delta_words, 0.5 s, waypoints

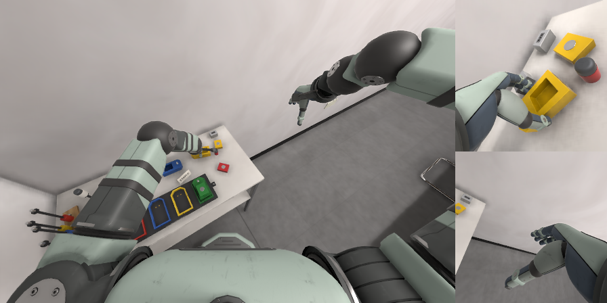R 223 340 385, 0 100 0, 0 0 100, 81, tips 13 -10 103, 18 89 104, 3 90 105, -11 90 102. L -160 728 489, 0 100 0, 24 0 -97, 55, tips 12 -4 104, 20 -71 105, 5 -72 105, -8 -34 55. Base. Head 0 56. Camera 1555, 0 83 56, 100 0 0

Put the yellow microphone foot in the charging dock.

R right 0 tipaway 0 L right 1 up 10 near 1 cw 1 close 19t502465493i499519498m500517497r500500495 B500500500
